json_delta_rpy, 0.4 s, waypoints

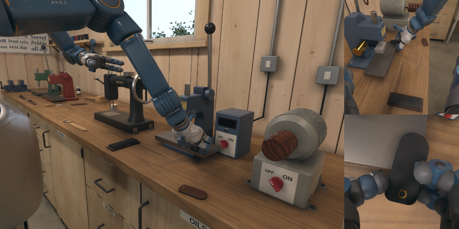R 605 -284 59, 60 -9 -79, 11 -98 19, 26, tips 0 -25 107, 15 21 107, -15 27 109. L 496 112 330, 21 -96 -20, -98 -22 3, 115, tips 0 72 116, 15 -71 117, -15 -71 117. Camera 46 -692 339, 71 67 -23, 69 -72 3

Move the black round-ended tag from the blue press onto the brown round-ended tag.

{"right": {"position": {"x": -57.7, "y": -10.4, "z": 17.0}, "rotation": {"roll": 0.0, "pitch": 0.0, "yaw": -9.8}, "grip": 0.09, "thumb": {"thumb_x": 0.0, "thumb_y": 3.3, "thumb_z": -2.0}, "index": {"index_x": 0.0, "index_y": -0.6, "index_z": 0.5}, "middle": {"middle_x": 1.6, "middle_y": -7.0, "middle_z": -2.9}}, "left": {"position": {"x": -0.4, "y": 0.0, "z": 0.2}}}
